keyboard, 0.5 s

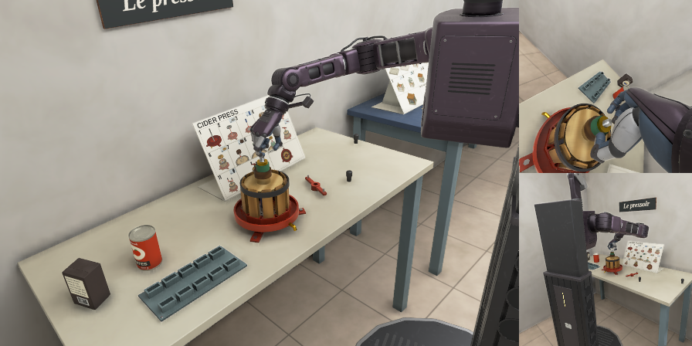R -10 464 986, -1 100 0, -69 0 -72, 23, tips 13 15 90, 13 65 91, 5 36 62, -8 33 55, -18 33 50. Base. Camera 670, -4 47 88, 100 8 0

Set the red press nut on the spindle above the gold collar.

> d8 w1 thumb 0 -1 1 index 0 0 2 middle 0 0 1
